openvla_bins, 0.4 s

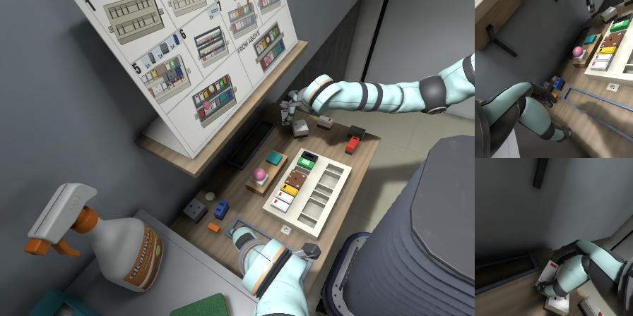R 150 -136 801, -23 55 81, 0 -83 56, 40, tips 13 12 105, 17 64 105, 3 65 105. L 28 198 542, 14 60 79, 58 60 -56, 50, tips 13 -8 104, 17 -71 106, 4 -71 105. Base. Camera 671, -14 -60 -79

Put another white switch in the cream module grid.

137 174 92 112 98 49 78 128 128 128 128 128 128 128 128 128 128 128 128 128 128 128 158 128 128 128 128 128 128 128 128 128 128 128 128
